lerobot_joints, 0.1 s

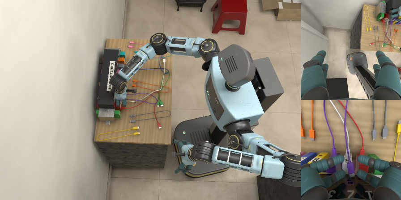R joints 67 39 -76 77 73 -85 -41, 546 -229 879, 0 0 -100, 23 97 0, 24, tips 19 -20 109, 19 20 109, -19 20 109, -19 -20 109. L joints 24 140 0 140 -35 53 -71, 344 228 1154, 29 -21 -93, -21 -97 15, 112, tips 19 66 131, 19 -66 131, -19 -66 131, -19 66 131. Torso joints 728. Base. Camera 522 477 2435, -8 -39 -92, -97 22 -1
{"right_j1.pos": 67.0, "right_j2.pos": 38.9, "right_j3.pos": -75.6, "right_j4.pos": 76.6, "right_j5.pos": 73.0, "right_j6.pos": -85.4, "right_j7.pos": -40.7, "right_grip.pos": 22, "right_thumb_x.pos": 18.6, "right_thumb_y.pos": -20.0, "right_thumb_z.pos": 109.5, "right_index_x.pos": 18.6, "right_index_y.pos": 20.3, "right_index_z.pos": 108.8, "right_middle_x.pos": -18.6, "right_middle_y.pos": 20.2, "right_middle_z.pos": 109.1, "right_ring_x.pos": -18.6, "right_ring_y.pos": -19.7, "right_ring_z.pos": 108.9, "left_j1.pos": 23.7, "left_j2.pos": 140.1, "left_j3.pos": 0.4, "left_j4.pos": 139.6, "left_j5.pos": -35.2, "left_j6.pos": 53.2, "left_j7.pos": -71.2, "left_grip.pos": 100, "left_thumb_x.pos": 18.6, "left_thumb_y.pos": 66.1, "left_thumb_z.pos": 131.0, "left_index_x.pos": 18.6, "left_index_y.pos": -66.1, "left_index_z.pos": 131.0, "left_middle_x.pos": -18.6, "left_middle_y.pos": -66.1, "left_middle_z.pos": 131.0, "left_ring_x.pos": -18.6, "left_ring_y.pos": 66.1, "left_ring_z.pos": 131.0, "t1.pos": 728.2, "forward.pos": 0.0, "left.pos": 0.0, "turn_left.pos": 0.0}

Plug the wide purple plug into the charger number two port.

{"right_j1.pos": 66.5, "right_j2.pos": 38.6, "right_j3.pos": -75.7, "right_j4.pos": 76.1, "right_j5.pos": 72.7, "right_j6.pos": -84.8, "right_j7.pos": -40.8, "right_grip.pos": 20, "right_thumb_x.pos": 18.6, "right_thumb_y.pos": -20.0, "right_thumb_z.pos": 109.5, "right_index_x.pos": 18.6, "right_index_y.pos": 19.4, "right_index_z.pos": 108.9, "right_middle_x.pos": -18.6, "right_middle_y.pos": 19.5, "right_middle_z.pos": 109.1, "right_ring_x.pos": -18.6, "right_ring_y.pos": -19.3, "right_ring_z.pos": 109.0, "left_j1.pos": 23.7, "left_j2.pos": 140.1, "left_j3.pos": 0.4, "left_j4.pos": 139.5, "left_j5.pos": -35.2, "left_j6.pos": 53.2, "left_j7.pos": -71.2, "left_grip.pos": 100, "left_thumb_x.pos": 18.6, "left_thumb_y.pos": 66.1, "left_thumb_z.pos": 131.0, "left_index_x.pos": 18.6, "left_index_y.pos": -66.1, "left_index_z.pos": 131.0, "left_middle_x.pos": -18.6, "left_middle_y.pos": -66.1, "left_middle_z.pos": 131.0, "left_ring_x.pos": -18.6, "left_ring_y.pos": 66.1, "left_ring_z.pos": 131.0, "t1.pos": 728.2, "forward.pos": 0.0, "left.pos": 0.0, "turn_left.pos": 0.0}
